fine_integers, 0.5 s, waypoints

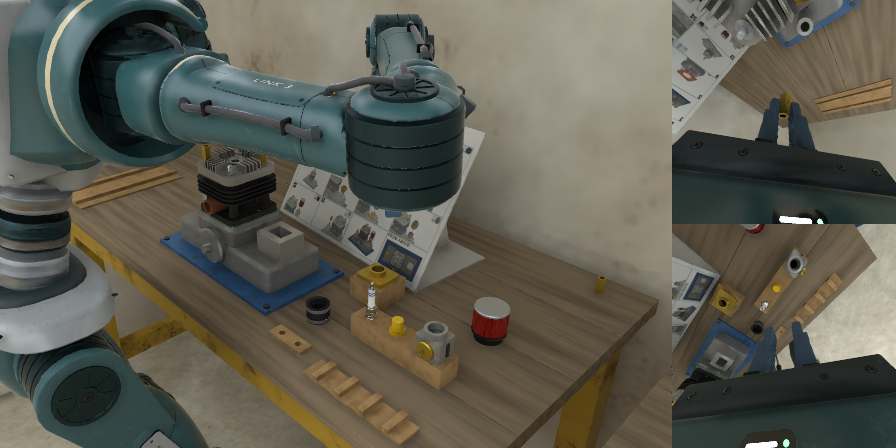R 323 -331 263, 1 0 -100, -60 -80 0, 22. L 372 180 262, 35 32 -88, -69 72 -2, 13. Base. Camera -237 -821 619, 61 65 -46, 73 -69 0
32256,-33087,26290,29791,-9924,154,2182,37222,18041,26229,-10018,24747,2270,1321,0,0,0

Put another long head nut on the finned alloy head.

32231,-33102,26268,29782,-9890,128,2182,31431,5602,27959,-9895,24820,2239,7,-3,0,0
